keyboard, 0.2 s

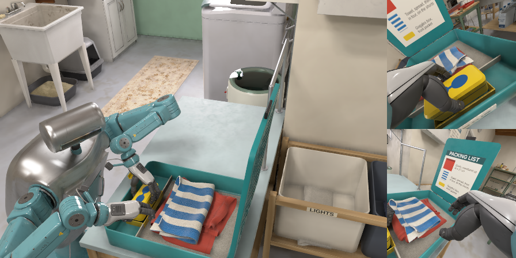R -198 870 783, 25 86 44, 96 -29 2, 49, tips 15 15 124, 21 79 125, 4 79 125. L -227 1024 1014, -10 97 -21, -94 -2 35, 56, tips 15 -11 125, 21 -82 125, 4 -82 126. Base. Camera 1893, -2 57 82, 100 4 0

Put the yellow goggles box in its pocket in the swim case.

L> f6 x15 thumb 0 -2 -1
